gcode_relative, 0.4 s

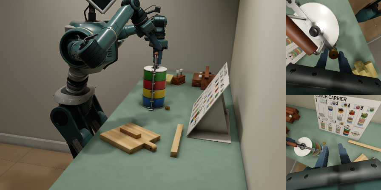R 396 -184 357, 52 30 -80, 50 -87 0, 29. L 357 99 224, 0 1 -100, -68 74 1, 30. Base. Camera 602 -1523 590, -18 93 -32, 98 20 4

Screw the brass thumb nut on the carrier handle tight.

T2 G91 G1 X-0.3 Y0.3 Z0.3 A0.1 B-0.5 C47.6 S29.8
